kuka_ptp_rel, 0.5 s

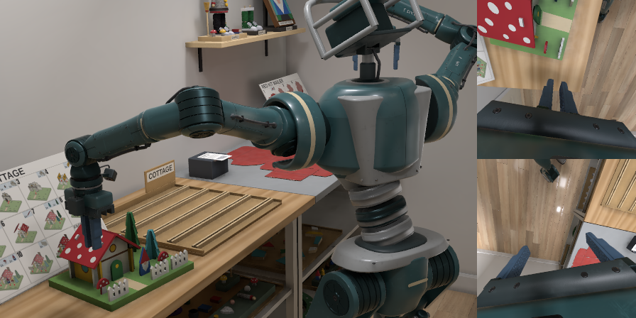R joints 149 59 -112 98 -57 115 -105, 361 -328 1257, 1 -1 -100, 58 82 0, 110. L joints 51 122 -76 93 -70 70 -99, 172 660 974, 0 0 -100, -93 -36 0, 14. Torso joints 408. Base. Camera -1140 1046 1510, 83 -49 -26, -51 -86 -3

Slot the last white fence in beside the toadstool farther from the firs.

L: PTP_REL {A1 -0.20, A2 0.61, A3 2.43, A4 -3.16, A5 1.12, A6 3.44, A7 -2.81}
